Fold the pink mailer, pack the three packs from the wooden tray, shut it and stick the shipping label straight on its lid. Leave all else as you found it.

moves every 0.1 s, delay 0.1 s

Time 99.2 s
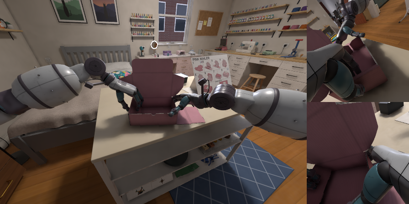C532 R522582365419558493505519598119t531470642i530653635m506658633e655551270 L472581365511599500401511495029t521466653i529417654m506417655e362553291 E501532

L500505501500500505500
Li501501500
Li501501500
hold
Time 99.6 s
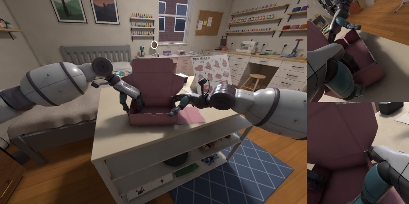C532 R522582365419558493505519598119t531470642i530653635m506657633e655551270 L472584365500600500400500495028t521466653i529418654m506417655e364551294 E501532

Lt500498500m499501500
L499502503500500503500t500496500i499500500
L499502505500500505500t500496500
L500502505500500505500t500496500
L499503503499500504500t500496500
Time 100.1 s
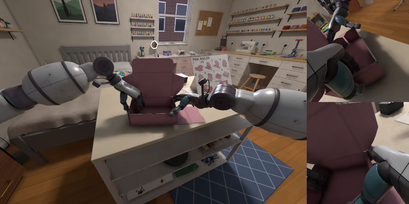C532 R522582365419558493505519598119t531470642i530652635m506657633e656551270 L472584366497600500400497495025t522463653i530418655m506418655e366550295 E501532

Lt499500500i500501500m500502499
L498502502t501487496i500510498m500506498
Lt503474490i500519494m501511496
Lt504467486i500523492m501513495
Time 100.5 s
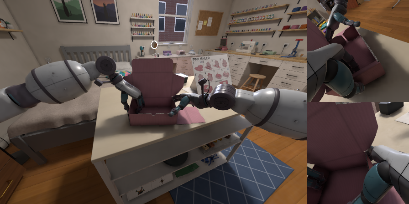C532 R522582365419558493505519598119t531470642i530652635m506657633e655551270 L471584366493600499400493495021t522460653i530419654m506419654e367549296 E501532

Ri500497502 Li500517493
L502500500500500499500t503472488i500513495m500505498
L501501500500500495500i499514495m500505499
L500503500501501491500t503472488m500506499
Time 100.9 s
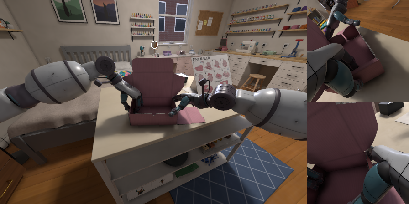C532 R522582365419558494505518598119t531470642i530652635m506657633e656551270 L470585366493600500400493495004t522452651i530429652m506428651e366549296 E501532

L499504500501501488500m500506498
L498506500500500487500i500515494m500507497e488513486
L498506500500500486500
L498506500500500485500
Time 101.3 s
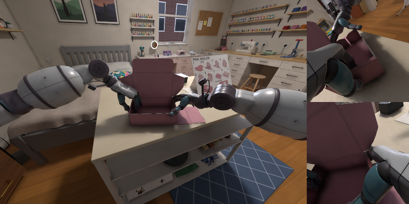C532 R522582365419558493505519598119t531470642i529652635m506657633e656551270 L470585366508600501400508495003t522451651i529428653m506427652e362554291 E501532

L497506500500500484500
L497506500500500485500
L498506500500501487500t503476489i500517493m501510495
L499506500500501490500
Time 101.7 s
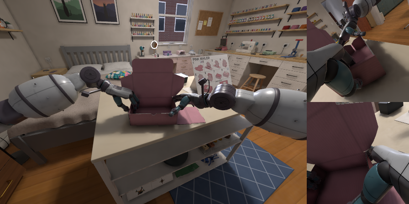C532 R522582365419558493505519598119t531470642i529652635m506657633e656551270 L469585366529596502404529495003t522449650i529426653m506425653e358561284 E501532

L500506500500500496500t503478490i500519492m501512494
L502506500500500503500
L503507500499500509500t503480492i499520492e504489508
L504508500499500512500e506486511
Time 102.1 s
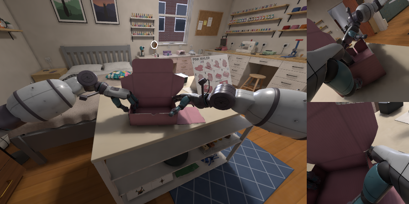C532 R522582365419558493505520598119t531470642i529653635m505657633e656551270 L469586367535594502406535495003t522448649i530425653m507424653e357563282 E501532

L505510500499500514500e508486513
L504511500499500514500e509488513
L504513500499500513500e509490512
L503515500499500511500t504475489i500518493m500509497e509492511
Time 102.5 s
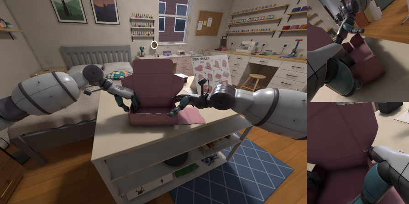C532 R522582365418557493505520598119t531470642i528653635m505657633e655551271 L469586367517598501402517495003t522449650i529426653m507425653e360557288 E501532

L503517500499501511500
L503518500499501510500
L502518500499500507500
hold
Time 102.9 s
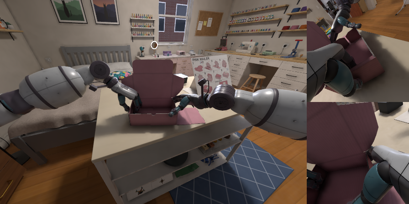C532 R522582366418557493506520598119t531470642i528653635m505657633e655551271 L470586367503600501400503495003t522450650i529427652m506426652e363553293 E501532

hold
R497506503503499499500t494506503
R496504505500499500500t493500500i501500501m501499501
R495502507499499500500t492490493i502504498m501501499
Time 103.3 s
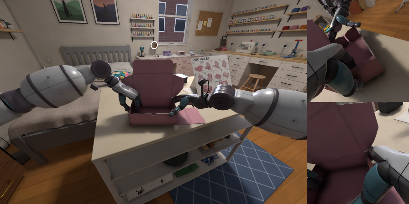C532 R522582366419558492505521598119t531471642i528653635m505657633e655551271 L470586367501600501400501495003t521450650i529427652m506426652e364552293 E501532

R495499508498498500500t492486488i502507496m500503498
R495497509496497500500t494487489i502506496
R496496508495497500500t496491491i502505497
R500497508496497500500t499497497
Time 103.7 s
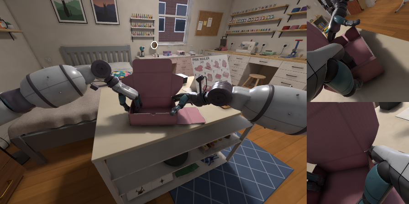C532 R521581367418556488505527596119t522458632i529659631m506659632e653550274 L470586367501600501400501495003t521450650i529427652m506426652e364552293 E501532

R505497510497496500500i502502499
R510498511498495500500t501500500
R514498511499495499500i501500499
R519498509500495498500e503496497
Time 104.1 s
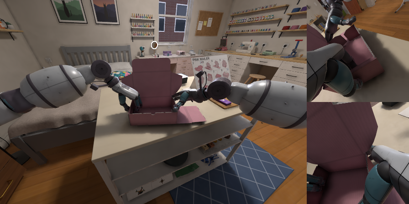C532 R523579370419555482500531595119t521455629i530661630m505660631e652550276 L470586367501600501400501495003t522450650i529427652m506426652e364552293 E501532

R524497507502494497500i500499500e505495494
R534494503505493493500e510493486
R541491499508492489500i500499501e512491482
R539489497510491487500e512489482
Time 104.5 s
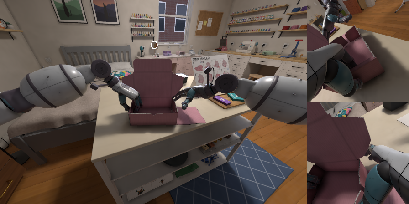C532 R533577371424560477494528596119t521455629i531661629m505660631e654548273 L470586367501600501400501495003t522450650i529427652m506426652e364552293 E501532

R530489496510491487500i499499501
R519489497509491487500
R510489497509491487500
R506489498510492487500
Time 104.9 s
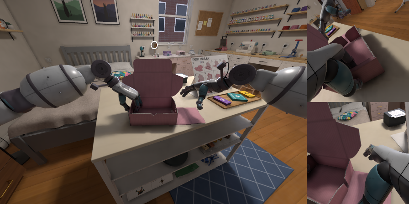C532 R547572369439576479486515598119t521455629i530660630m505660631e658544267 L470586367501600501400501495003t521450650i529427652m506426652e364552293 E501532

R506488498510492486500
R506489497509492486500
R505489497509491487500
R504492498510490489500
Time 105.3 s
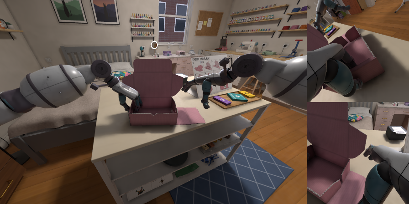C532 R551567368457589485476505597119t521455629i530660630m505660631e658540267 L470586367501600501400501495003t521450650i529427652m506426652e364552293 E501532

R502494499510489491500
R500497499510487493500e501496498
R499498499510486494500i502501500
R498499500510486495500i503501500
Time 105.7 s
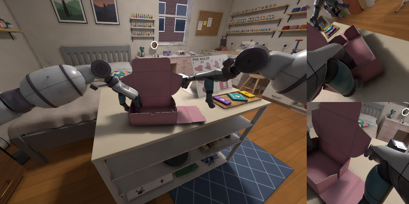C532 R553564366472596494461494592119t521455629i528659630m505660631e658538267 L469586367501600501400501495003t522450650i529428652m506427652e364552293 E501532

R499500500510486495500i501500500
R498500499510485495500m502501500
R497500499510485494500m504501500
R498501500510485494500
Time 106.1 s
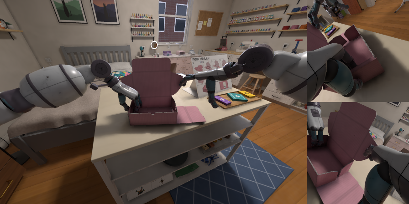C532 R553562366479598505443484580119t521455629i530660631m504660631e659538265 L470586367501600501400501495003t521450650i529427652m506426652e363552293 E501532

R499500500509486495500
R500501501506491497500
hold
hold
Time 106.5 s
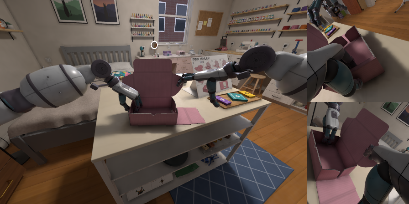C532 R552562365485598515428479566119t521455629i530660631m506660631e660540264 L470586367501600501400501495003t521450650i529427652m506426652e364552293 E501532

R500502502
L500518501499500502500
L502519501499501507500
L503519501499501512500
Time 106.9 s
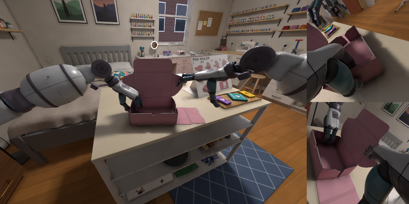C532 R552562365485598515428479566119t521455629i530660631m506660631e660540264 L470586367500600501400500495003t522450650i529427652m506426652e364552293 E501532

L504520502498501515500
L504520502498501516500e517489516
L503521502499500514500
L501520502499500510500
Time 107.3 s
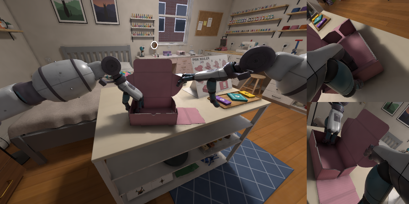C532 R552562365485598515428479566119t521455629i530660631m506660631e660540264 L471586367483599500401483496004t522452651i529429651m506428651e370547300 E501532

L499519502499500503500
L497519502499500497500
L495518502499500492500
L495517502499501488500
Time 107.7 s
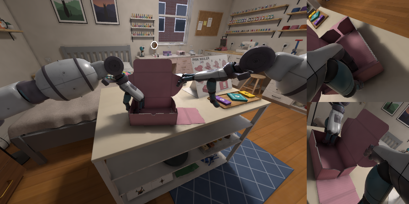C532 R552562365485598515428479566119t521455629i530660631m506660631e660540264 L471587367480598500402480496004t522454652i529431651m507430651e371546301 E501532

L494517502499501486500
L494516502499500486500
L496516502499500491500
hold
